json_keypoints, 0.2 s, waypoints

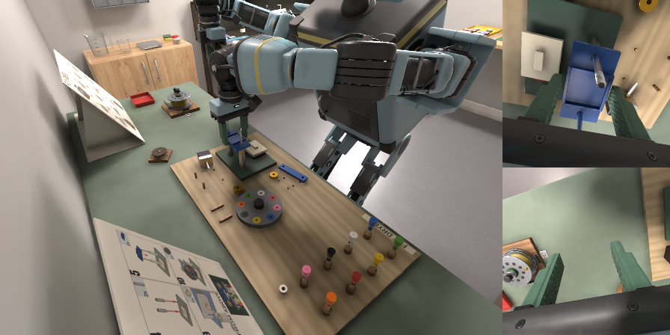R 404 -308 231, 0 0 -100, 7 100 0, 56. L 495 -46 113, 0 0 -100, 100 0 0, 54. Base. Camera 800 510 522, -42 -65 -64, -83 56 -3
{"right": {"points": [403.2, -307.8, 350.8, 400.9, -346.0, 230.9, 406.2, -270.4, 230.7]}, "left": {"points": [495.1, -46.7, 233.1, 532.2, -46.4, 113.1, 458.0, -46.5, 113.1]}, "base": [0.0, 0.0, 0.000]}

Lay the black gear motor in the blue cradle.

{"right": {"points": [417.6, -291.0, 344.8, 406.5, -327.5, 224.9, 429.2, -255.2, 224.7]}, "left": {"points": [495.0, -43.8, 266.1, 532.2, -43.5, 146.1, 458.1, -43.5, 146.0]}, "base": [-0.1, -0.1, 0.000]}
